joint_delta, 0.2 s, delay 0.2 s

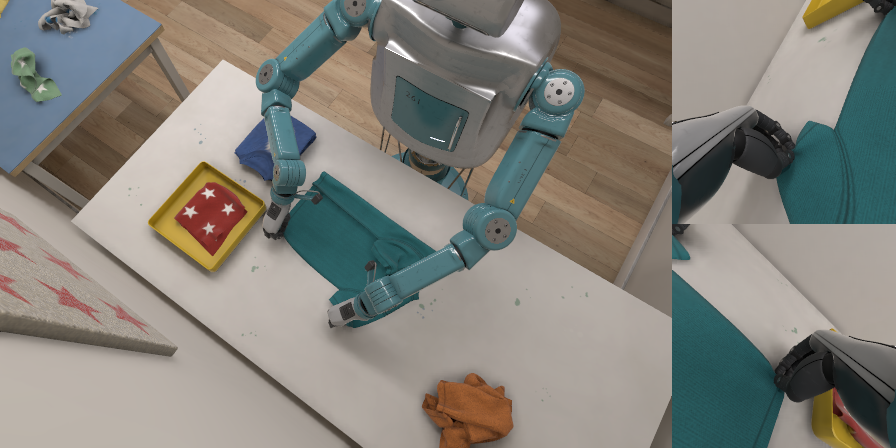R joints 49 35 -58 95 26 -73 57, 548 -199 15, -7 0 -100, 99 -10 -7, 0, tips 16 47 120, 20 59 124, 5 55 123. L joints 68 10 -64 44 61 -49 -8, 649 90 15, -6 3 -100, -81 58 7, 0, tips 17 -46 120, 24 -56 124, 4 -54 122. Torso joints 307. Base. Camera 775 211 1196, -26 -23 -94, -57 82 -5

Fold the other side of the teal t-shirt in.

R496503500507498498503500t503521489i499479492m500494497 L496508500513498498505500t502479490i496519492m500506498
